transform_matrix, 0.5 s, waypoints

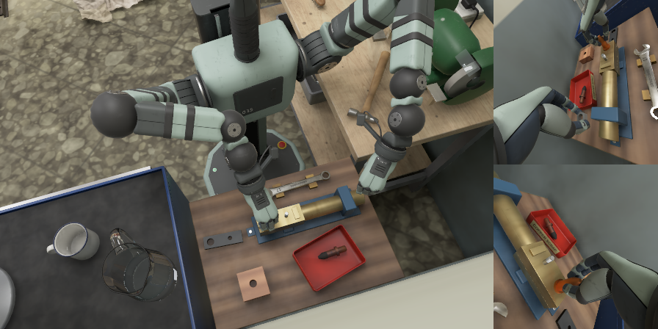R 446 -104 98, 4 -4 -100, 99 12 4, 10, tips 13 29 104, 18 50 105, 4 52 105, -10 47 102. L 471 137 139, -1 0 -100, -65 76 0, 5, tips 13 -27 105, 13 -51 105, 6 -38 52, -8 -36 47. Base. Camera 664 -186 937, -40 9 -91, 35 93 -6
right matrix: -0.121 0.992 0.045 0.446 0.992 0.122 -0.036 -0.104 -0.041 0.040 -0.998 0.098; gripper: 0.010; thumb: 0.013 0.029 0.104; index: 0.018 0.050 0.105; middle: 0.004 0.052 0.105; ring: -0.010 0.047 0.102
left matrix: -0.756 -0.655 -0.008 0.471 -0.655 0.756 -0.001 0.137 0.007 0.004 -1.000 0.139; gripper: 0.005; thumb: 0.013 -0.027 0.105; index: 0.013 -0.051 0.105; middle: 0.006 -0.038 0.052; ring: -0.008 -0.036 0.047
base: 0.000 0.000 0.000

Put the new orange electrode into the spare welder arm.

right matrix: -0.121 0.992 0.045 0.445 0.992 0.123 -0.037 -0.103 -0.042 0.040 -0.998 0.097; gripper: 0.014; thumb: 0.013 0.027 0.104; index: 0.018 0.053 0.105; middle: 0.003 0.055 0.105; ring: -0.010 0.049 0.102
left matrix: -0.748 -0.663 -0.008 0.471 -0.663 0.749 -0.002 0.137 0.007 0.004 -1.000 0.139; gripper: 0.000; thumb: 0.014 -0.038 0.102; index: 0.015 -0.041 0.102
base: 0.000 0.000 0.001
